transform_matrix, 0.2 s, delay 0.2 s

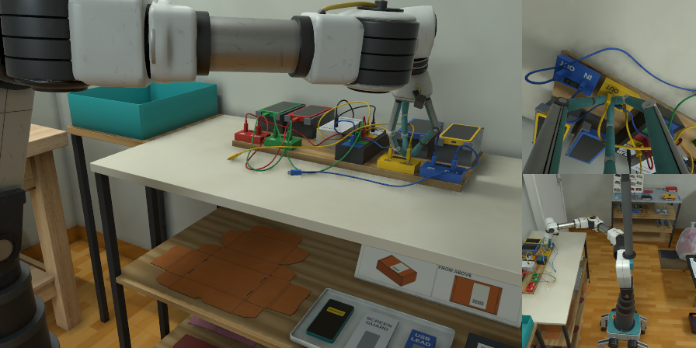R 762 -431 63, 27 2 -96, 2 100 3, 2, tips 0 -11 198, 4 4 199, -2 4 197. Base. Camera -274 -700 403, 78 51 -36, 55 -84 0
matrix: -0.961 0.020 0.274 0.762 0.026 0.999 0.021 -0.431 -0.274 0.027 -0.961 0.063; gripper: 0.002; thumb: 0.000 -0.011 0.198; index: 0.004 0.004 0.199; middle: -0.002 0.004 0.197
base: 0.000 0.000 0.000

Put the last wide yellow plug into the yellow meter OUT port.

matrix: -0.963 0.028 0.268 0.761 0.035 0.999 0.019 -0.431 -0.267 0.027 -0.963 0.056; gripper: 0.041; thumb: 0.000 0.016 0.186; index: -0.029 -0.017 0.178; middle: 0.027 -0.016 0.179
